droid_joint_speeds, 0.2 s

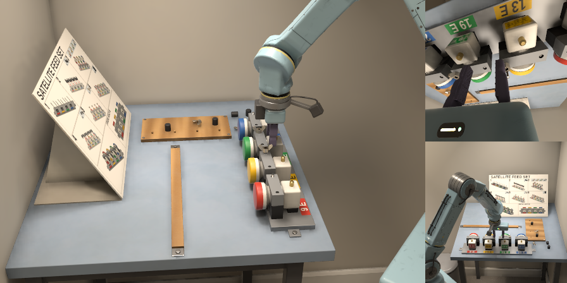R joints 8 32 13 113 -22 42 -37, 526 14 100, 1 0 -100, -62 79 0, 40. Torso joints 512. Base. Camera -4 929 692, 53 -69 -49, -80 -61 -1

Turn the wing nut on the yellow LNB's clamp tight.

[-0.12, -0.04, 0.07, 0.11, -0.05, -0.08, -0.03, 0.45, 0.000, 0.000, 0.000, 0.00]
